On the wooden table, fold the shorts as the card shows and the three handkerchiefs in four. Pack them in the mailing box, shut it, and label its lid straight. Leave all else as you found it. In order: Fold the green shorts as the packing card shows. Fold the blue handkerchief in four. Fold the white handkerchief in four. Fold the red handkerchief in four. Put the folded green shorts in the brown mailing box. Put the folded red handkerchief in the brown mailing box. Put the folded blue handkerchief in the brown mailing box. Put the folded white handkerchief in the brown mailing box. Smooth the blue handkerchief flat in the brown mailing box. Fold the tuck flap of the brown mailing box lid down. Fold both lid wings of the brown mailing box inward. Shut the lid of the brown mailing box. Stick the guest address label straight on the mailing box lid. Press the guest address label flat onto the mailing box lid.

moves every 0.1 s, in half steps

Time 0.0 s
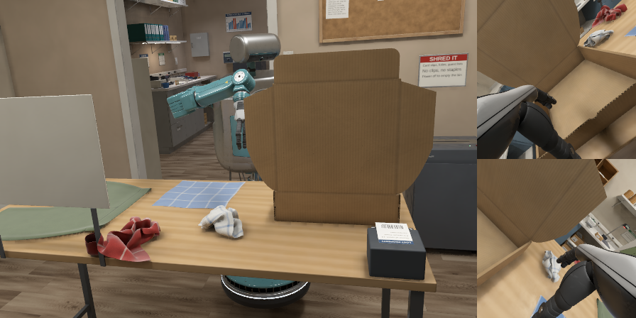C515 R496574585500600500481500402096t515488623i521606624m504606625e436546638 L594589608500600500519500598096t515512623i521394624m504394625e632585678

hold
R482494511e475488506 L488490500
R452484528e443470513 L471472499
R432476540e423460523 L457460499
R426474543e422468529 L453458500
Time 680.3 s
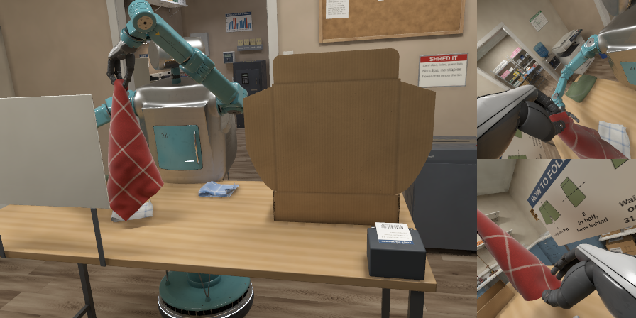C515 R368583564597524506506500400032t515523624i521570625m504570625e305571656 L406517558493600505587509451000t516457622i521443624m504443624e460509591

hold
hold
hold
hold
hold
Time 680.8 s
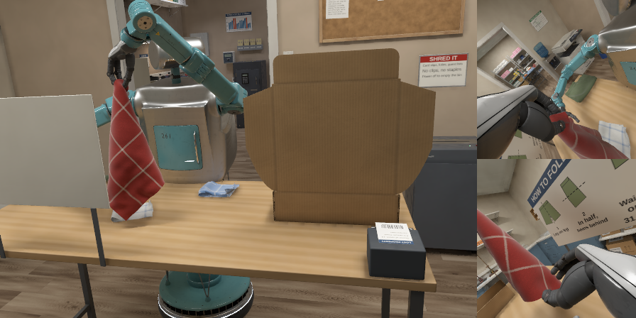C515 R368583564597524506506500400032t515523624i521570625m504570625e305571656 L406517558493600505587509451000t516457622i521443624m504443624e460509591

hold
hold
hold
hold
hold
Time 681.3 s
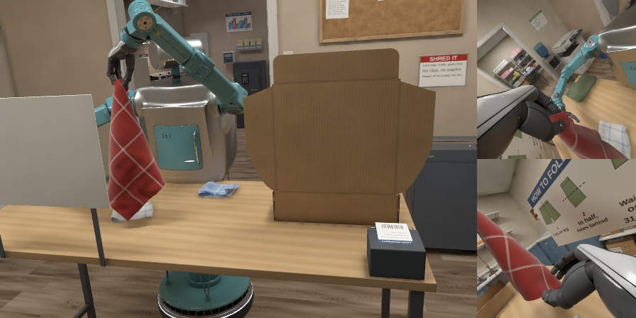C515 R368583564597524506506500400032t515523624i521570625m504570625e305571656 L406517558493600505587509452000t516457622i521443624m504443624e460509591

hold
hold
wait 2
R505496507500506498500 L500502498500496500500
R513490516499512496500i500501500m500501500 L499506496500490500500
R517488519499516496500 L501508496500488502500
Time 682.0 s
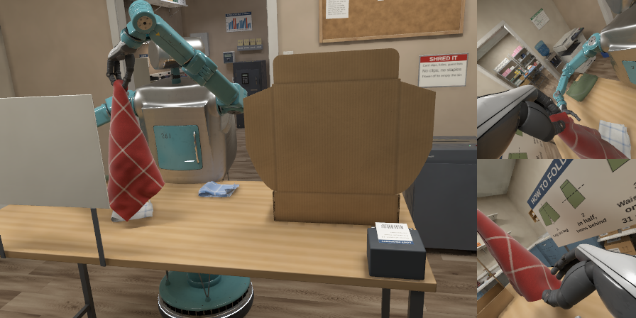C515 R369582566597523502502500400032t515523624i521570625m504571625e304571658 L406518558493600504589508454000t516457622i521443624m504443624e463511588

R515488520500516498500t500499500 L500508498500486502500
R515490520500516498500 L499508496500486500500e529516481
R515490520499516496500i500501500 L499508496500488500500e528510487
R515490520499514496500 L500508498500488502500
R515490520501514496500m500501500 L500508498502488502500
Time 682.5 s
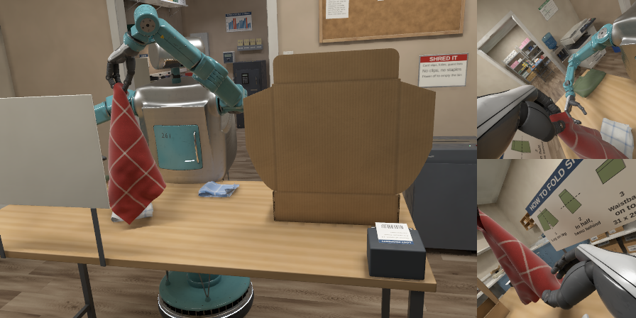C515 R373579570597521489489499401034t515522624i521571626m504571625e301567666 L406520557492600503593509464000t516457622i521443624m504443624e471517582

R517488519501516496500 L499508496500488500500
R517488519499516496500 L499508496500488500500
R517486519498514498500 L499506496500488500500
R515488518500514498500t500499500 L499506496500488500500
R506494511
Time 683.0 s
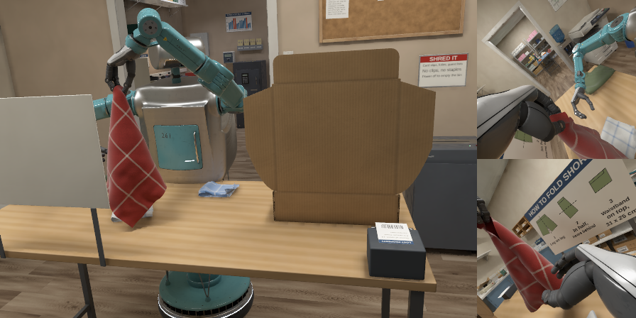C515 R377576574595518475475499403035t515522624i521572626m504572625e298556668 L405522556491600503596509475000t516457622i521443624m504443624e475519580

L500502498
R500502500500500500500
hold
hold
hold
hold
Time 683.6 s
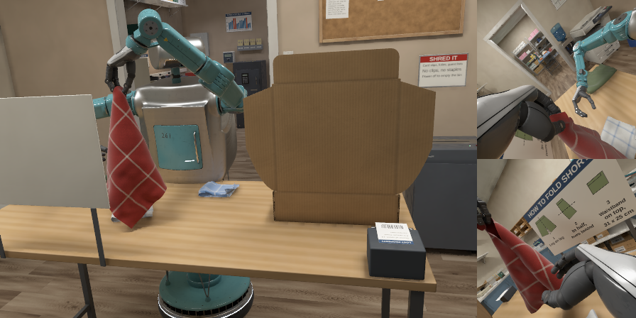C515 R378575575595518473472500404036t515521624i521572626m504572625e298555668 L405522556491600502597509477000t516457622i521443624m504443624e476520580

hold
hold
hold
hold
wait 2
R494510491500496498500t500496500i500505500m500504500
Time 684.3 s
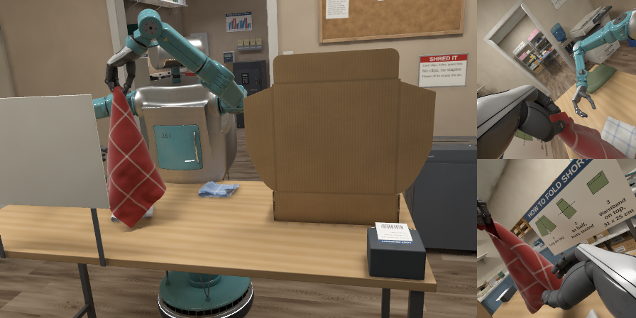C515 R378575575595518473472500404036t515521624i521572626m504572625e298555668 L405522556491600502597509477000t516457622i521443624m504443624e476520580

R489520480500492500500t500497500i500503500m500503500
R484528474500492500500t500492500i500508500m500508500
R482526475500494500500t500498500i500502500m500502500
R480528477500494500500t500494500i500506500m500506500
R482526475500492500500t500498500i500501500m500501500e523560492
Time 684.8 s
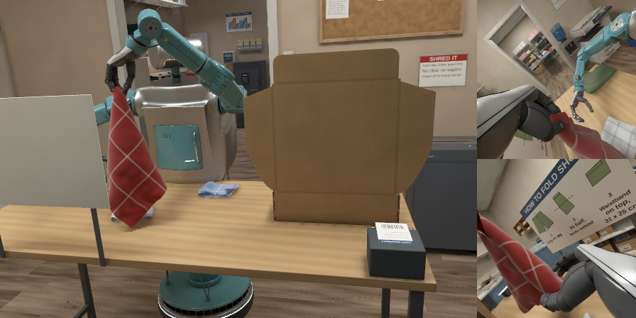C515 R374581569596517479479500402048t515515624i522578626m504579625e301571668 L405522556491600502597509477000t516457622i521443624m504443624e476520580

R482526475500492500500t500493500i500507500m500507500
R484524478500492500500t500491500i500509500m500509500
R490516487
R497506494
hold
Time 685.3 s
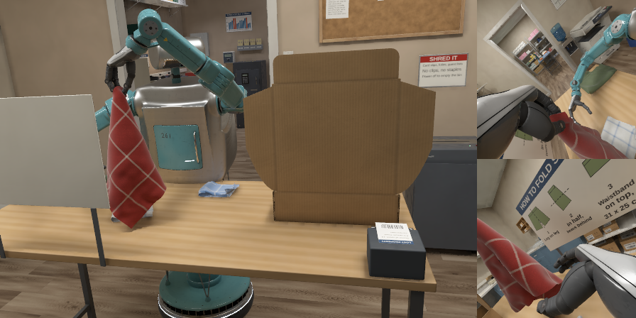C515 R371586565597517485484500401068t515505624i522589626m504589625e306580665 L405522556491600502597509477000t516457622i521443624m504443624e476520580

Rt500499500
hold
L500500502500496500500
L501500504500490500500
R502500498t500501500m500499500 L503500506500486500500
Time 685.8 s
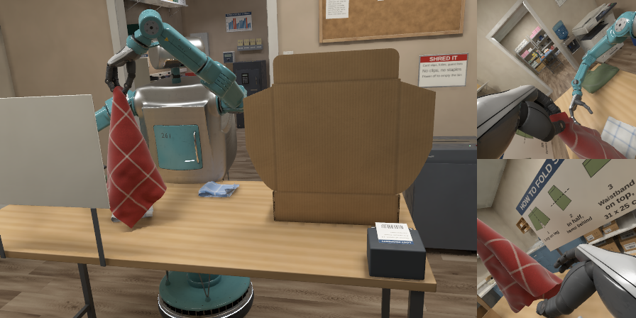C515 R371586565597517484484500401069t515504624i522589626m504589625e306580665 L405522556491600502598509481000t516457622i521443624m504443624e477520580

L503500504500484500500
R502500498500502500500i499499500 L501500504500484500500
R502500498 L501500506500484500500
R502500498t500501500i500499500 L501500506500484500500
R502502498 L501500504500484500500
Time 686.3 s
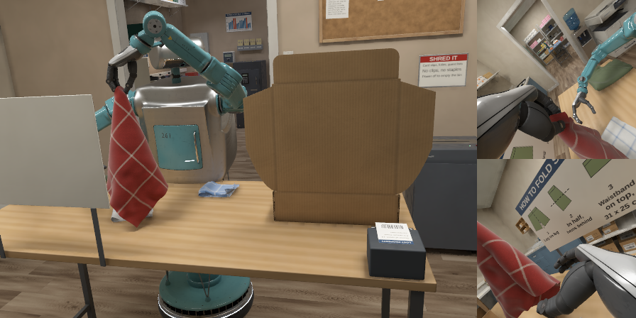C515 R371586564597517483483500401068t515505624i521588626m504588625e306579665 L406522558491600500600509496000t516457622i521443624m504443624e482521579

R502502498t500503500m500499500 L501500504500484500500
Rt500501500i500499500 L501500506500486500500
R502500498500502500500t500502500 L501498506500486502500
R502500498t500500501m500499500 L501498504500484502500
R502500498t500501500i500499500m500499500 L503500504502484500500
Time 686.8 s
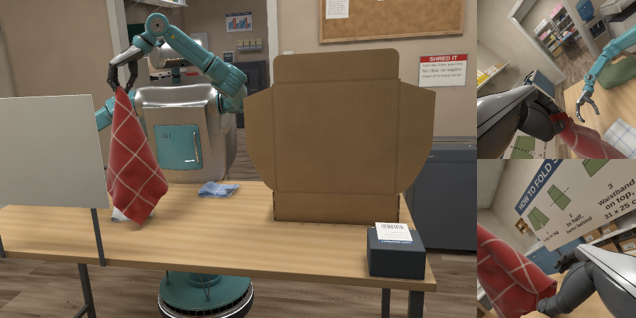C515 R372587564597517483482500402065t515507625i521587626m504587625e306579664 L406522559491600499599509511000t516457622i521443624m504443624e485522578

R502500498 L501500506502484500500
R502500498 L501500506500484500500
R502500498t500505500i500496500m500497500 L501500506500484500500
R502500498500502500500t500501500i500499500m500499500 L501500506500486500500
R502500498t500499500 L501500504500486500500
